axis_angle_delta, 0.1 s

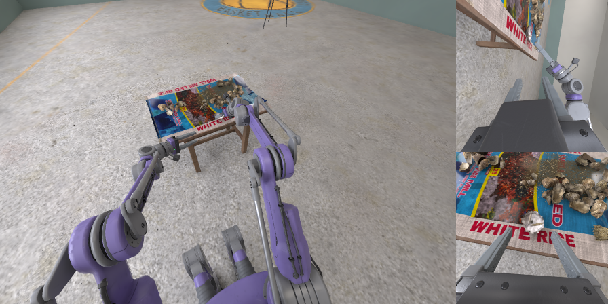R 772 -344 71, 69 8 -72, 10 -99 0, 80. L 637 -113 107, 29 -92 -26, 21 -20 96, 41. Camera 74 -33 722, 53 -26 -81, -44 -90 0

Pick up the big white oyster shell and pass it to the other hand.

right position: 0.3 0.0 -0.2; rotation: -0.76 -0.33 -0.56 0.3
left position: 0.9 -1.4 0.2; rotation: 0.66 -0.59 -0.47 6.4
